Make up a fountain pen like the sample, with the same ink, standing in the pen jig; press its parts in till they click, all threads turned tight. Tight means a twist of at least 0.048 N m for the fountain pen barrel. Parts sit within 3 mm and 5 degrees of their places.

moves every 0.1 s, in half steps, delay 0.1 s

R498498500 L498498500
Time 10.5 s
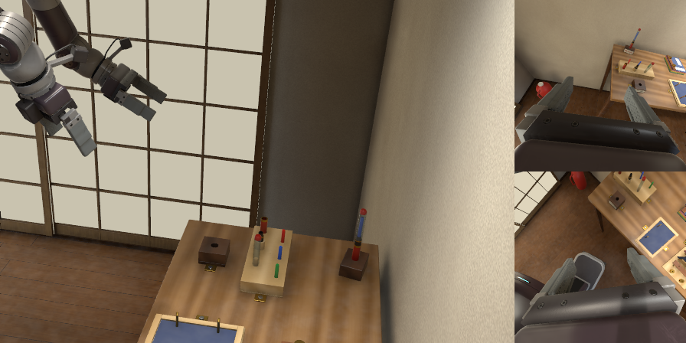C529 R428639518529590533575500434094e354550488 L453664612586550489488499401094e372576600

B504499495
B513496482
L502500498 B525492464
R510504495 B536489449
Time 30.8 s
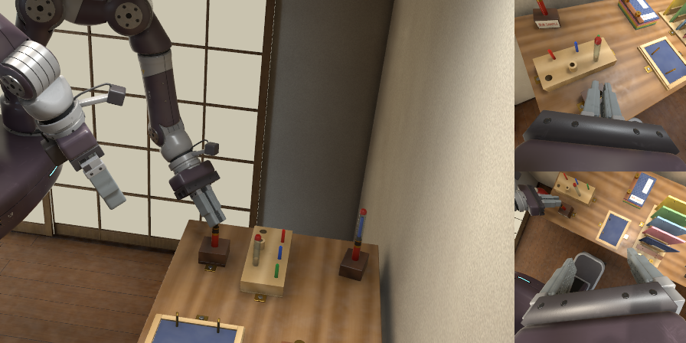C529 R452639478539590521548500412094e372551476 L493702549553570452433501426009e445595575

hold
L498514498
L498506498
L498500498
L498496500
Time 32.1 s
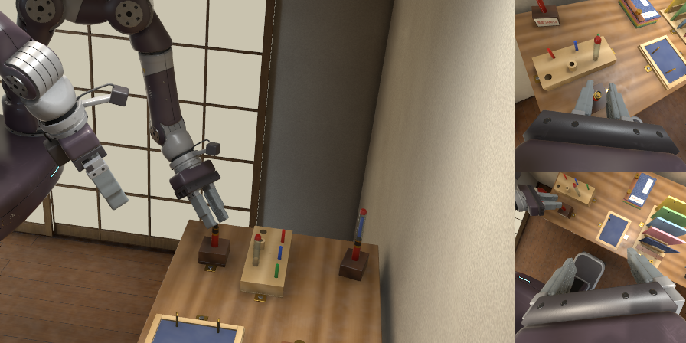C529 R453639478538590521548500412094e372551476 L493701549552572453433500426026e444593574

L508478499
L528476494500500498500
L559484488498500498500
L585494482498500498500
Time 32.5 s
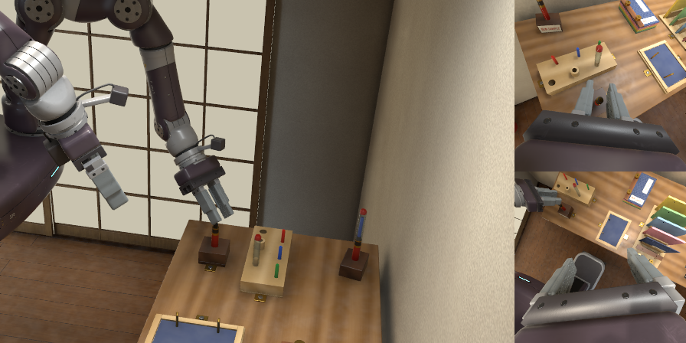C529 R452639478539590521548500412094e372551476 L499698548552571453433500426026e446591573

L597502481498500496500
L597508481498500496500
L595512481496500496500
L581514484
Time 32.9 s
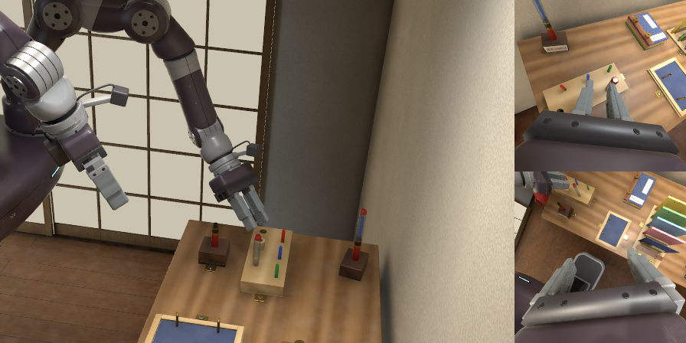C529 R453639478538590521548500412094e372551476 L520700544553569451433499426026e455598571

L559516490
L534514496500498496500
L512510497
L502504500
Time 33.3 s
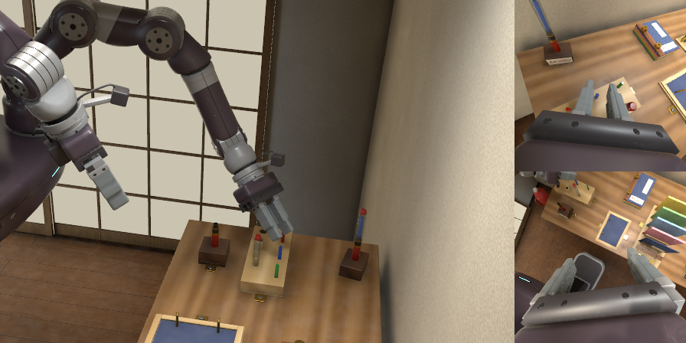C529 R453639478538590521548500412094e372551476 L528703542554568451433500426026e460604570

L500500500500500500500
hold
hold
hold
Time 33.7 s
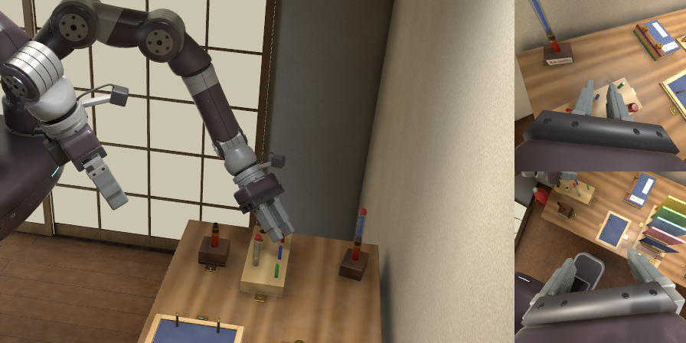C529 R453639478538590521548500412094e372551476 L529703542554568451433500426026e460605570

L496520500
L496538502
L498540502
L500528500
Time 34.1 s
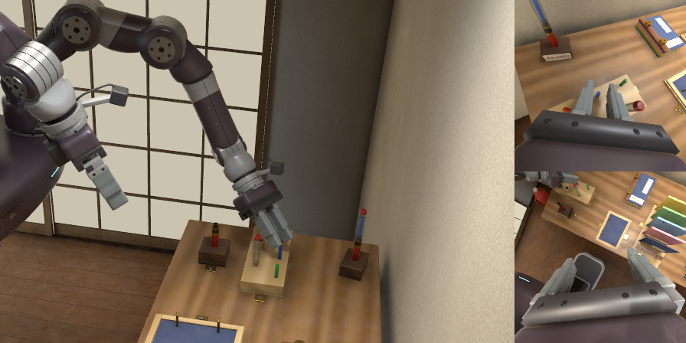C529 R453639478538590521548500412094e372551476 L529710542554568451433500426026e462610570

L498520500
L496514500
L496508500
L498502500
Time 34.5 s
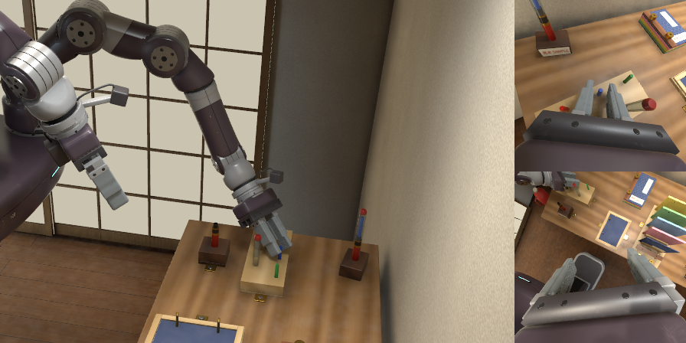C529 R453639478538590521548500412094e372551476 L528713542554568451433500426026e462613570

hold
hold
L498498500500500500474
hold
hold
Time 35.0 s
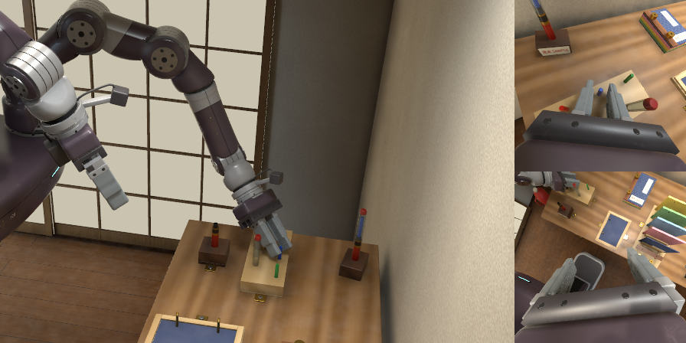C529 R453639478538590521548500412094e372551476 L528713542554568451433500426007e462613570

hold
L498494500
L500470498
L498446498
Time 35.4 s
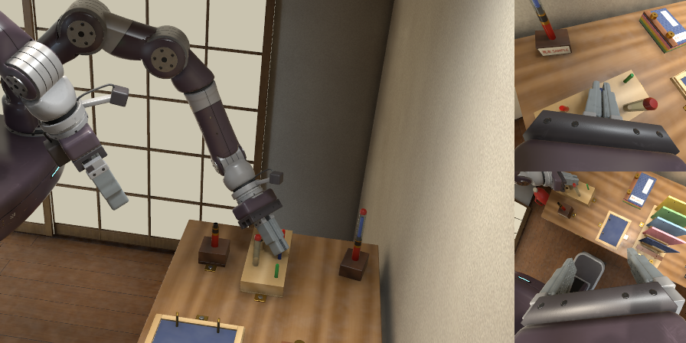C529 R453639478538590521548500412094e372551476 L528713542554568451433500426006e462612570

L492440501
L480448503
L454454507
L427456513
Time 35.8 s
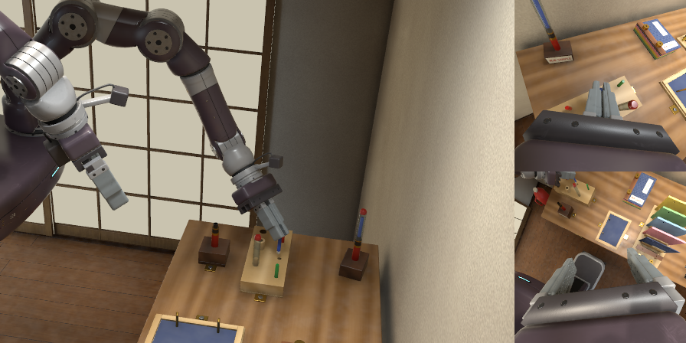C529 R453639478538590521548500412094e372551476 L526701543554568451433500426006e457601571

L409458518
L401462519
Re500500500 L401466517e449448514
L405470517
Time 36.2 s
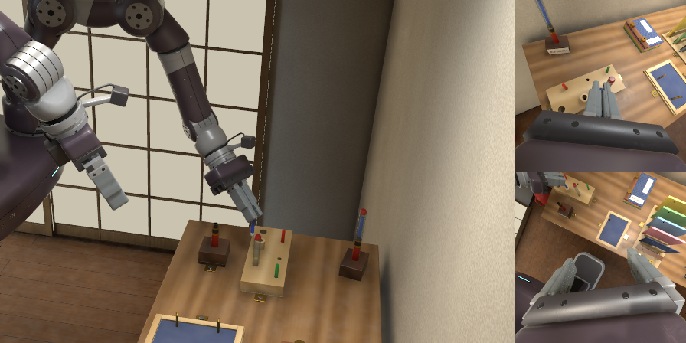C529 R453639478538590521548500412094e372551476 L507693546555568451433500426006e445589573

L423478513
L445486510
L470496504
L488502503
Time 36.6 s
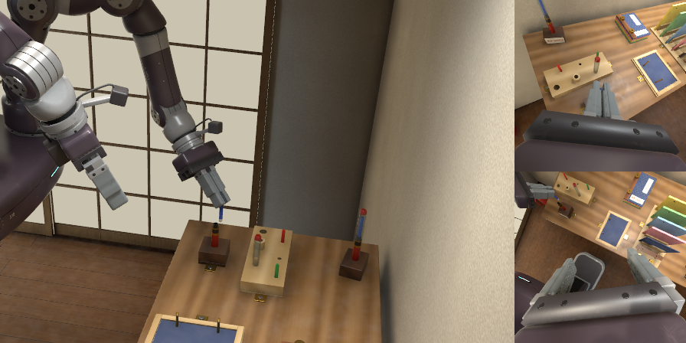C529 R453639478538590521548500412094e372551476 L493689549554568451433500426006e439584575

L498504500
hold
hold
hold
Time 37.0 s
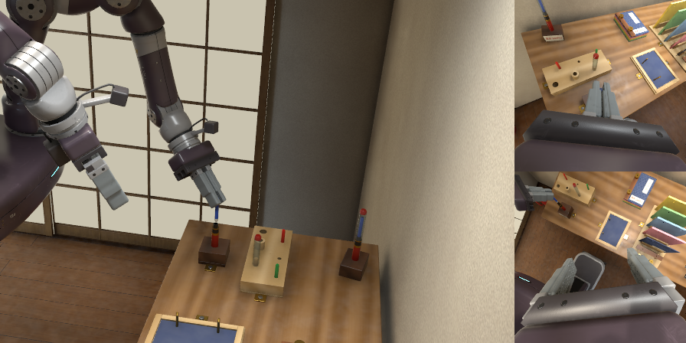C529 R453639478538590521548500412094e372551476 L493689549554568451433500426006e439584575

L496500500
L496502500
L498510500
L498516500
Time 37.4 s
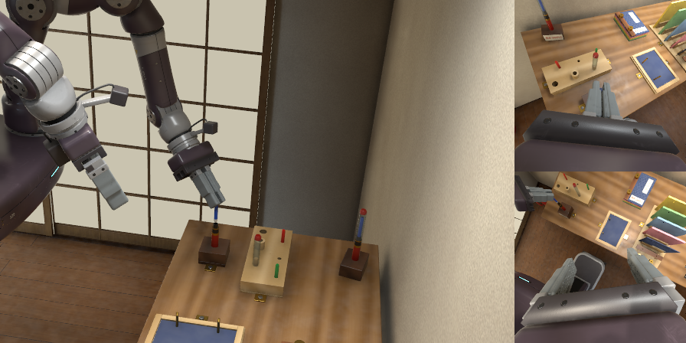C529 R453639478538590521548500412094e372551476 L492690549554568451433500426006e439585575

hold
L500502500
hold
hold
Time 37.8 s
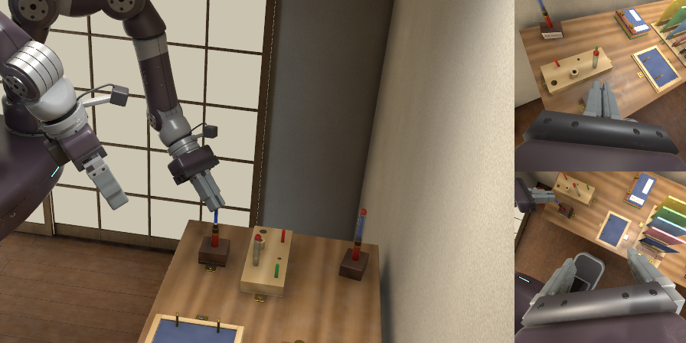C529 R453639478538590521548500412094e372551476 L493692549554568451433500426006e440586575

L498508500
L498518500
L498522500
L498524500
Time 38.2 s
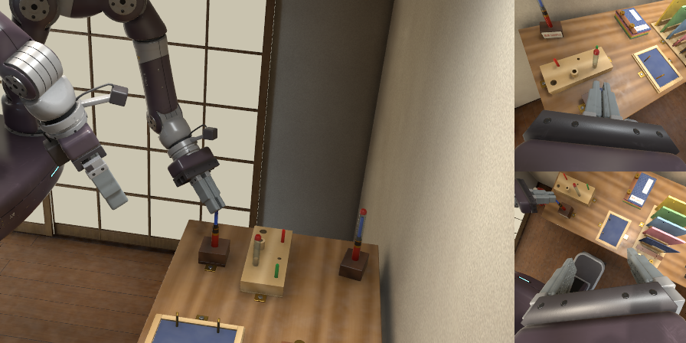C529 R452639478539590521548500412094e372551476 L492693549555567450433500426006e441588576

L498524498
L500524498
hold
hold
L500514498
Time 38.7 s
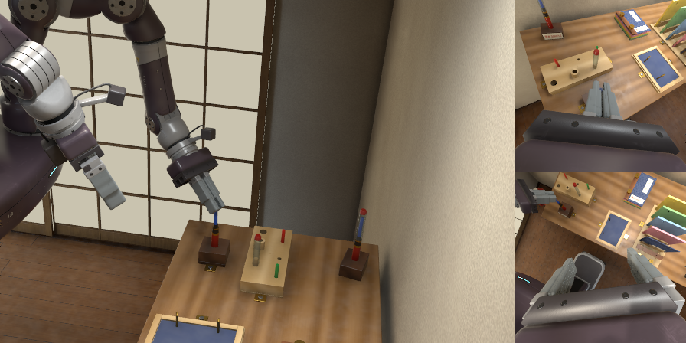C529 R452639478539590521548500412094e372551476 L492693549555567450433500426006e441589576

L500506498
L500500498
L500496498
hold
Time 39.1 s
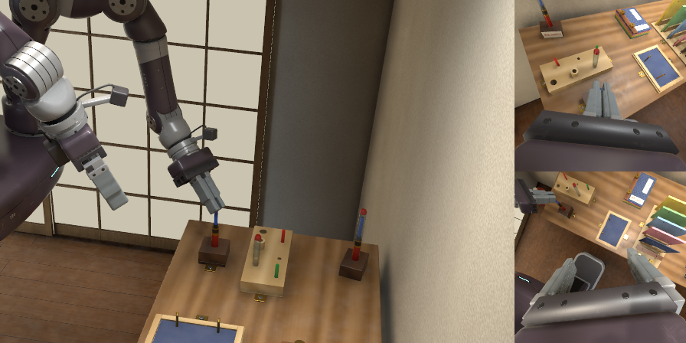C529 R453640478538590521548500412094e372551476 L493693549554568451433500426006e441588575

hold
hold
hold
L498498500500500500500
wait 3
L498498500500500500526
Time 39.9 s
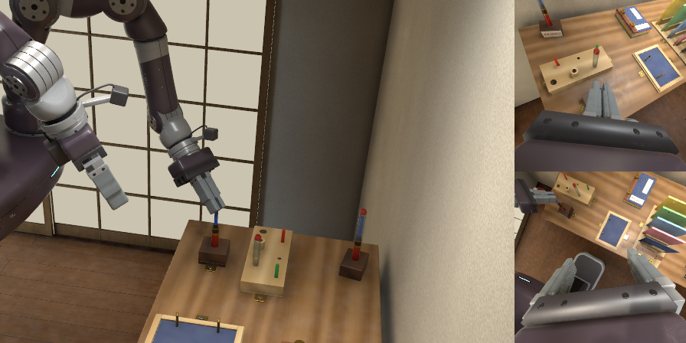C529 R453639478538590521548500412094e372551476 L493693549554569451433500426006e441587575

hold
hold
hold
L498492498
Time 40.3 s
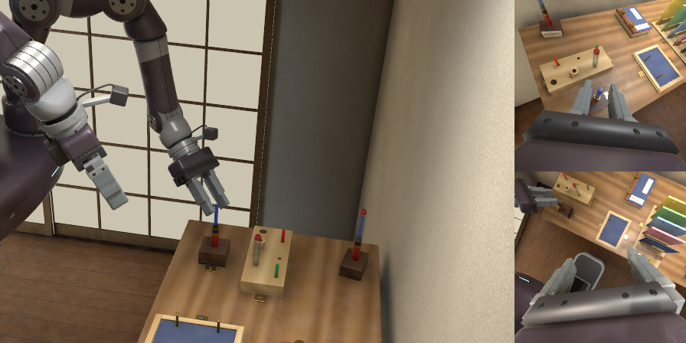C529 R453639478538590521548500412094e372551476 L493693549554569451433500426032e441587575

L498472498
L502460496502500504500
L511466491509498511500
L521482485515496521500
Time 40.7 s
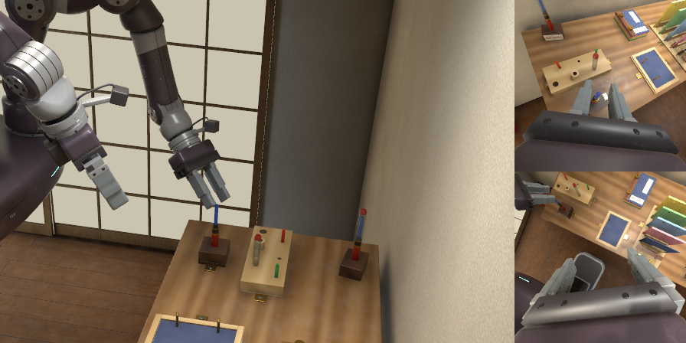C529 R453639478538590521548500412094e372551476 L493687549552572453433499425032e438581573

L529494480522496527500
L533502478522496529500
L535504478522496529500
L533506478522496529500
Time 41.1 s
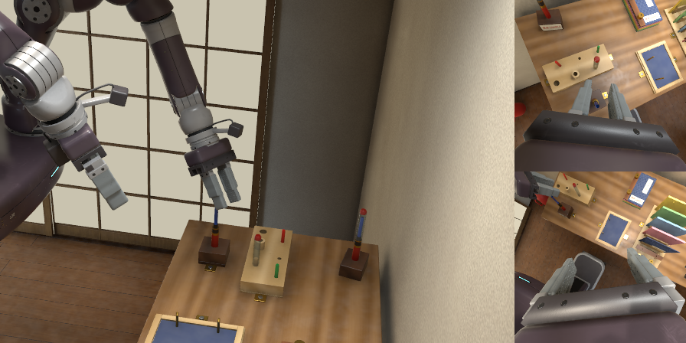C529 R453639478539590521548500412094e372551476 L500687544537587467436498424032e445576566

L531504482520496523500
L529504482517496519500
L527502480515496521500
L529504480520496525500
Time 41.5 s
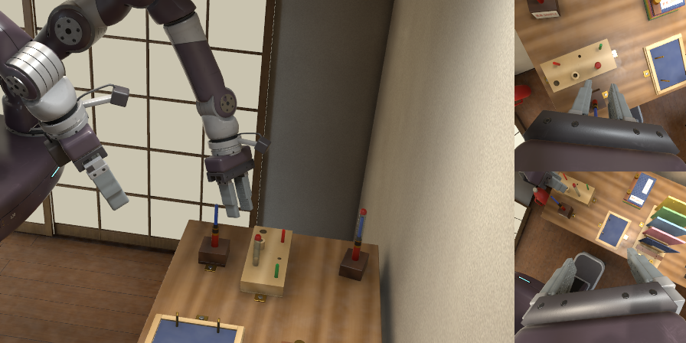C529 R453639478538590521548500412094e372551476 L506689540522595479438497422032e454577559

L531508486524494526500
L533512488526494526500
L527512488522494523500
L517512491515496517500
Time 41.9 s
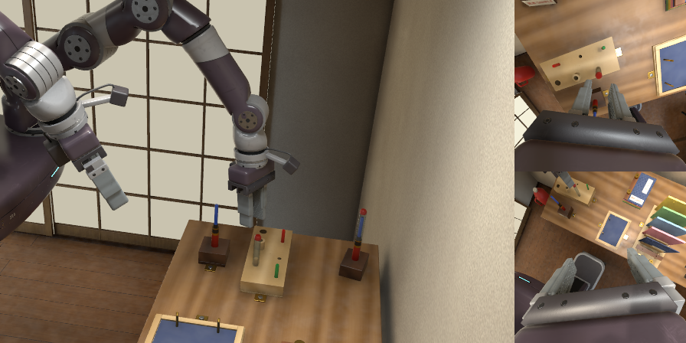C529 R453640478538590521548500412094e372551476 L513692537504600496441499419032e461587552

L508510495511498511500
L502508498
L500506500
L498504500
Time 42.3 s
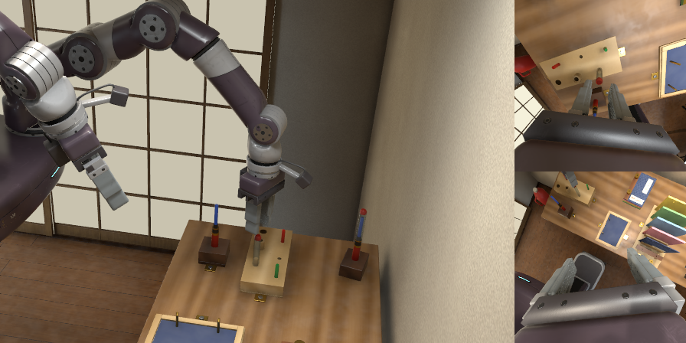C529 R453639478538590521548500412094e372551476 L514694536499600501441500419032e463592550

L498502500
hold
hold
L498498502
hold
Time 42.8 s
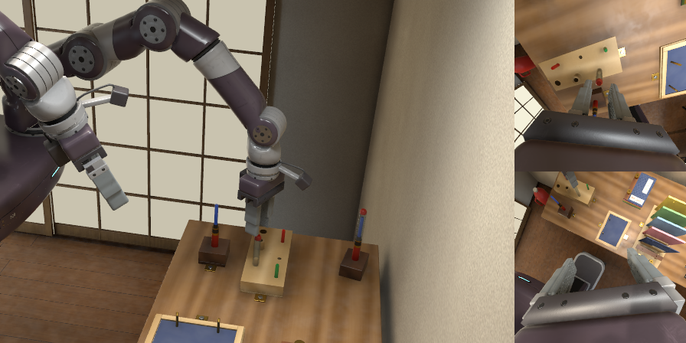C529 R453639478538590521548500412094e372551476 L514694536499600501441500419032e463592550

hold
hold
L500520502
L502540502498500500500
L502548502
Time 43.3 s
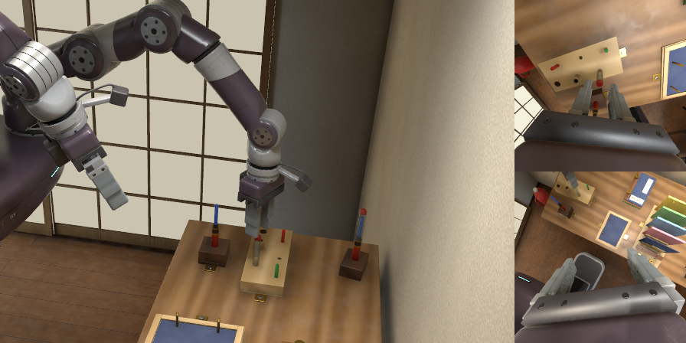C529 R453639478538590521548500412094e372551476 L515700536499600500441500419032e465595550

L500540500
L498530500
L498518500500500498500
L498510500
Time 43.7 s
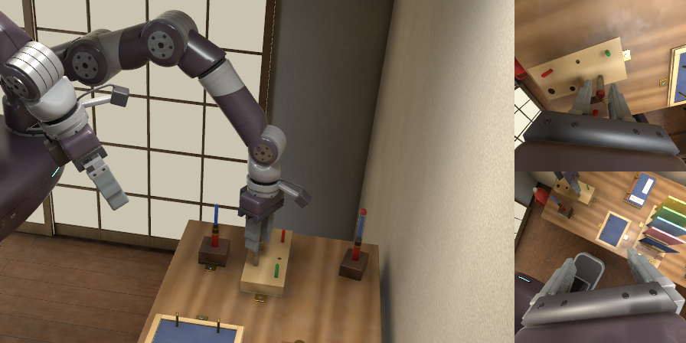C529 R453639478538590521548500412094e372551476 L515705536499600500441500419032e467599549

L498502500
hold
hold
L498498500500500500478
hold
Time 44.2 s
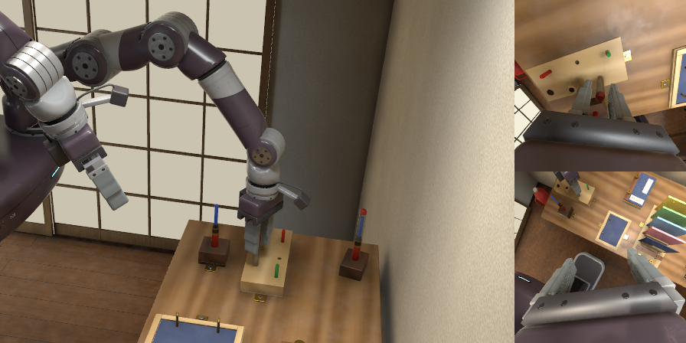C529 R453639478538590521548500412094e372551476 L515706536499600500441500419030e467600549

hold
hold
L498494502
L498470500
L496444502
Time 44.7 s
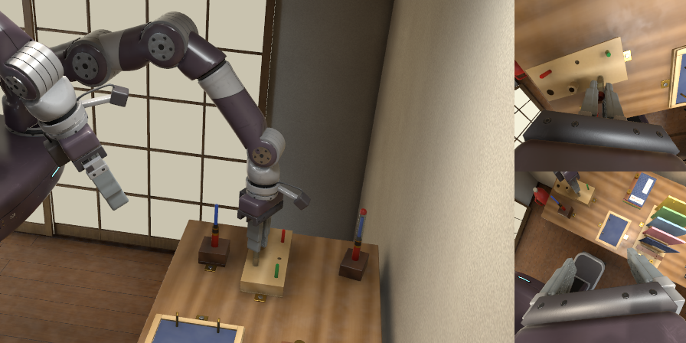C529 R453639478538590521548500412094e372551476 L515705537499600500441500419014e466598549

L486434507
L473436516
L452434529
L435430541
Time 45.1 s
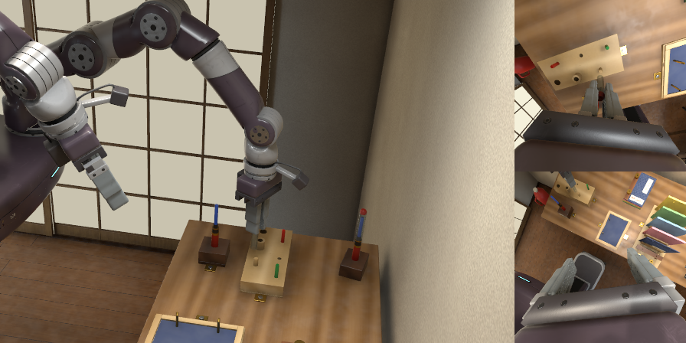C529 R453640478538590521548500412094e372551476 L511692538500600500441500419014e460586552

L423428547
L421432548
L435446541
L452464529
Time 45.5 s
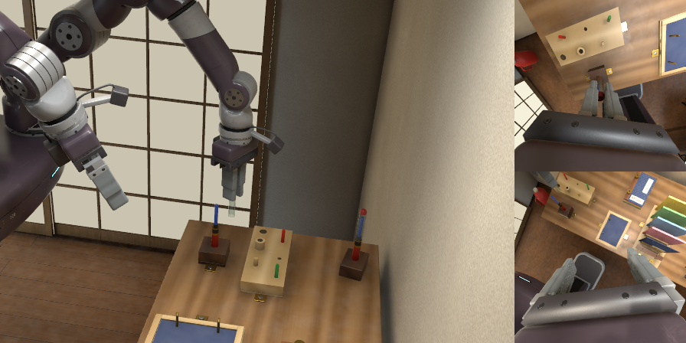C529 R453639478538590521548500412094e372551476 L497678548500600500441500419014e447570558

L473486516
L490500507
L498506502
L498504500
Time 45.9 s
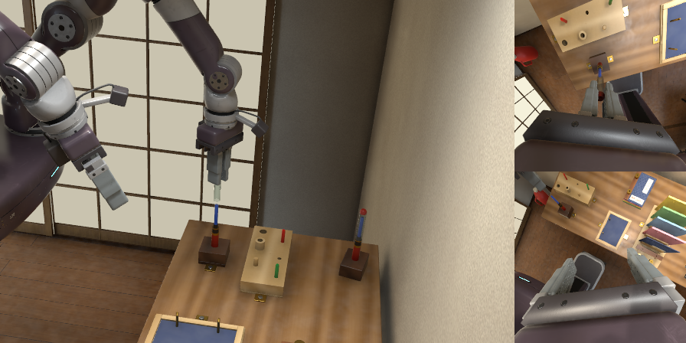C529 R453639478538590521548500412094e372551476 L492676551499600500441500419014e445568559

L498502500
hold
hold
hold
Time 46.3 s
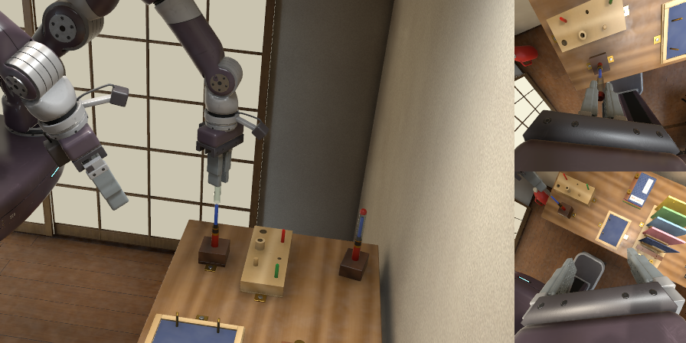C529 R453639478538590521548500412094e372551476 L492676551499600500441500419014e445568559

L498502502
L498508502
L498520502
L498532500
L498538500
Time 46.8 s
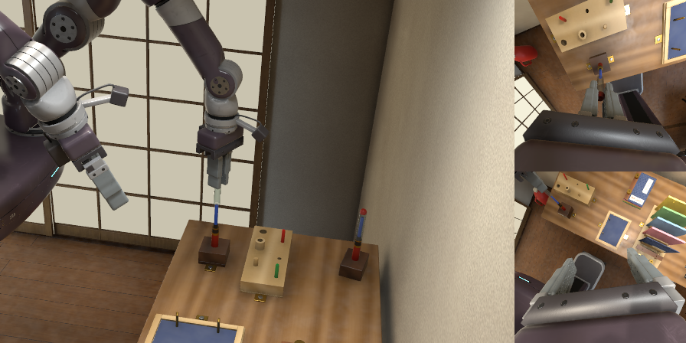C529 R453639478538590521548500412094e372551476 L492680551499600500441500419014e448570559

L498538500
L498536500
L498534500
L498528500
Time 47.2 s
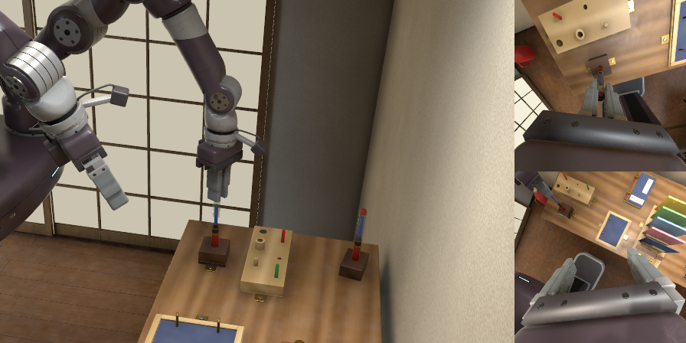C529 R453639478538590521548500412094e372551476 L492688551499600500441499419014e452575558

L496520500
L498510500
L498502500
hold
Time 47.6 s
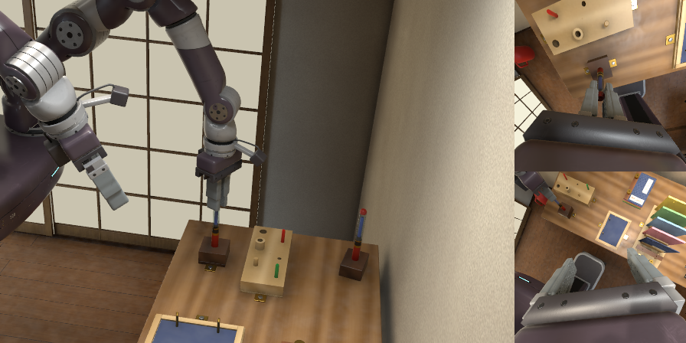C529 R453639478538590521548500412094e372551476 L492691551499600500441500419014e453576558

hold
L498502500500548500500
L498502500500598500500
L498502502500622500500
